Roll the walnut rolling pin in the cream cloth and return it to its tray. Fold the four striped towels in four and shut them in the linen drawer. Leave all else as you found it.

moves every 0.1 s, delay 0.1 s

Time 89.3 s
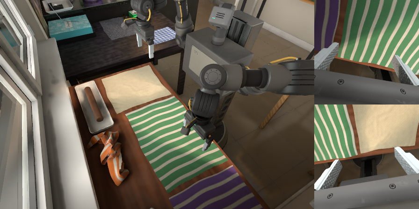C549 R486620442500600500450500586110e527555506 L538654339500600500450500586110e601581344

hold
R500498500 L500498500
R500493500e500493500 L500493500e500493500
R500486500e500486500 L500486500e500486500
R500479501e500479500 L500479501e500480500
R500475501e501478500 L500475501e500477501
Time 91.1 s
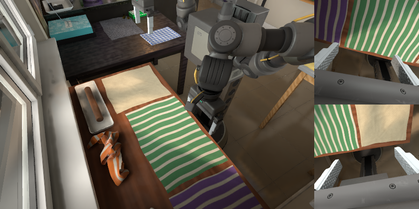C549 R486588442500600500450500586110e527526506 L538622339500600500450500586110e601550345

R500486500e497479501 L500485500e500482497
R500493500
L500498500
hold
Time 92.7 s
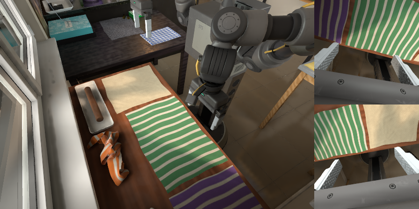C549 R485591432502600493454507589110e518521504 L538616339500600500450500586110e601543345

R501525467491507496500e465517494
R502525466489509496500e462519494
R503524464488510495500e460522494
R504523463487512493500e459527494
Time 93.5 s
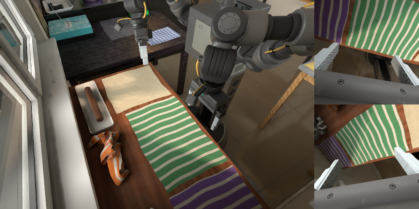C549 R487609404510591461487540591110e488539497 L538616339500600500450500586110e601543344

R491509470484523486500e458548501
R484506474484526485500e460552503
R475504478484529483500e462557506
R467503484484531482500e464561508
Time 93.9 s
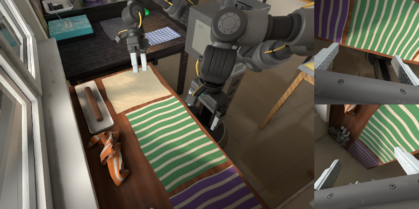C549 R483612392510578439526558578110e471558497 L538616339500600500450500586110e601543344

R457505492484533482500e468563511
R449506500485535481500e473563514
R442505504484537481500e478566515
R442495500479538481500e485563508
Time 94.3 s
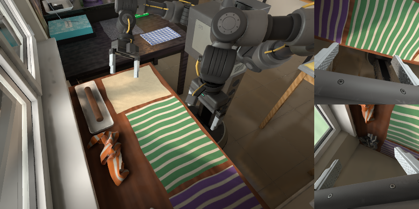C549 R464614389495562422571557541110e458582501 L538616339500600500450500586110e601543344

R449478492474537482500e493556498
R459461486469536482500e499545488
R465451488466534481500e502538483
R465450496465535479500e505534479
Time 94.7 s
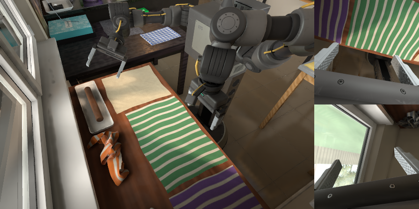C549 R444605386466537414590539481110e455605501 L538616339500600500450500586110e601543345

R462460508466534476500e508536478
R461472516467534474500e511536476
R464487519469534472500e514535473
R473504516471533468500e519533467
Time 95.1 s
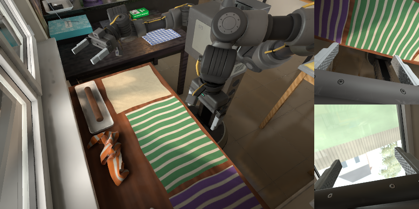C549 R428591390435517426574488433110e457619493 L538616339500600500450500586110e601543345

R486521507475531465500e525532459
R500537498480528463500e532529454
R510550494485527462500e534525456
R511564500489528458500
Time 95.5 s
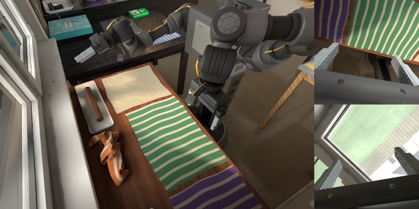C549 R423601393421534449523440424110e467632478 L538616339500600500450500586110e601543345

R500575513493528457500
R485576526497526460500
R474572536499522466500
R472563539500518472500
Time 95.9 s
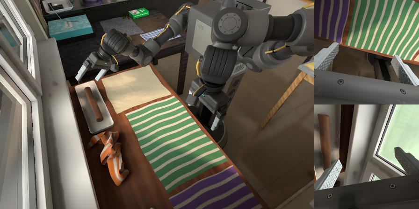C549 R420631400437573473459439432110e478641467 L538616338500600500450500586110e601543344

R475557538500516476500
R482551534500513478500
R489545529500511481500
R493538525500509484500
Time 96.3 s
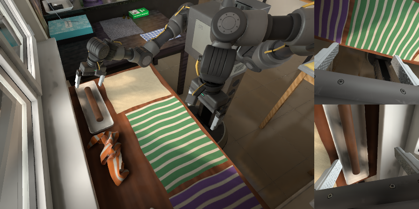C549 R411654415461590484428458444110e478645470 L538616339500600500450500586110e601543344

R495532521500508487500
R497525516500506490500
R499517511500504493500
R500510507500502496500
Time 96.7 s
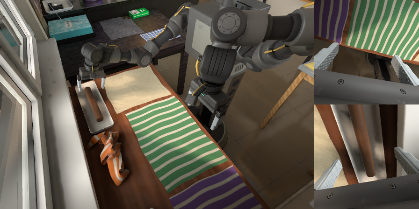C549 R410666423475596487417472452110e477648473 L538616339500600500450500586110e601543344

hold
hold
hold
hold
R500502499500501499489
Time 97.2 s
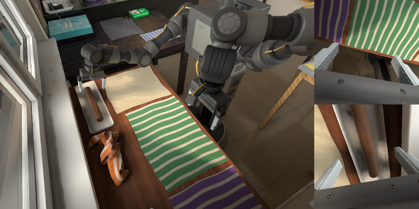C549 R410668424478597487415474453110e477648473 L538616339500600500450500586110e601543344

R499504499500501499478
R498508498501500498500
R496511498501500498473
R495515497501500498500
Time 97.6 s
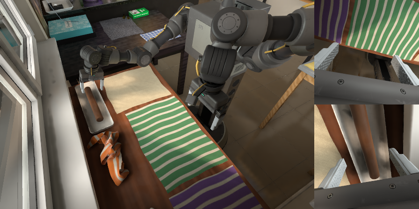C549 R409670423480597488415476454083e477648473 L538616339500600500450500586110e601543344

R495517497501501498489
R495518497
R495517497501500499490
R496517498501500498500
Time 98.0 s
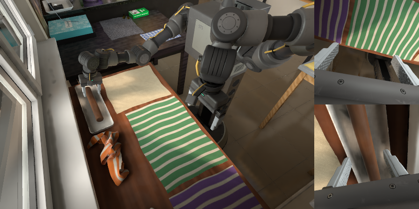C549 R407677422482598489414479454059e475645474 L538616339500600500450500586110e601543344

R496516498
R497517498
R497517498
R498518499
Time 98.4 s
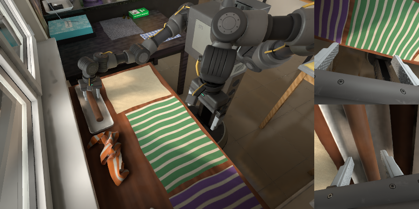C549 R405684421484598490413481454056e474643474 L538616339500600500450500586110e601543344

R498518499
R498517499
R498515499
R499511499
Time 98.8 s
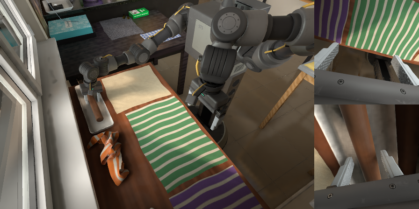C549 R405691421484598490413481454056e474643474 L538616339500600500450500586110e601543344

R499508499
hold
R500501500
hold
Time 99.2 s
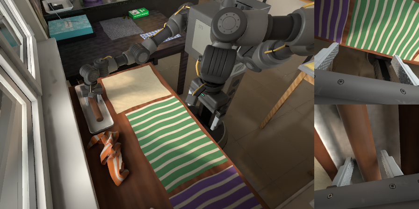C549 R404694420483598490413481454056e473643474 L538616339500600500450500586110e601543344

R500500500500500500490
hold
hold
hold
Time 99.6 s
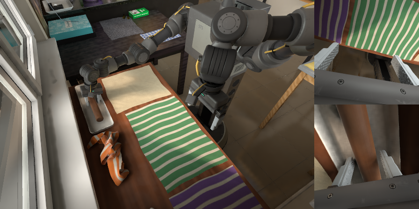C549 R404694420483598490413481454047e473643474 L538616339500600500450500586110e601543344

hold
hold
R501500500500500500490
hold
hold
